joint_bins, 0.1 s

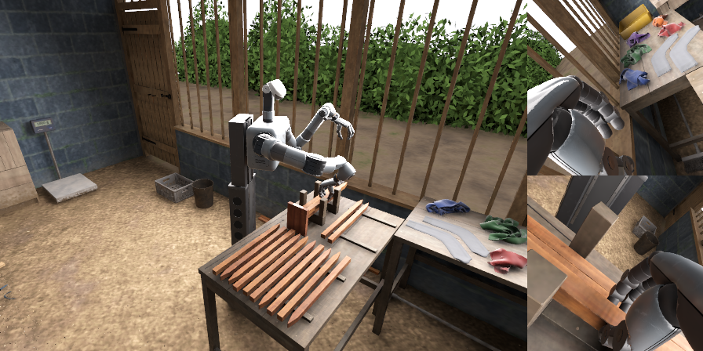R joints 78 45 -88 104 122 -71 -93, 408 -28 928, 1 0 -100, -91 41 -1, 19, tips 17 29 123, 25 65 124, 6 64 124, -14 64 121. L joints 8 38 28 136 53 -100 6, 479 377 1169, 19 -4 -98, -96 18 -20, 32, tips 17 -23 123, 26 -71 125, 6 -71 124, -15 -72 121. Torso joints 726. Base. Camera 460 -1590 1815, -24 87 -44, 96 27 0

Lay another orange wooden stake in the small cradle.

126 125 127 123 126 127 124 12 128 128 128 128 128 128 128 128 128 128 128 128 128 128 128 128 128 128 128 85 128 128 128 128 128 128 128 128 128 128 128 128 128 128 128 128
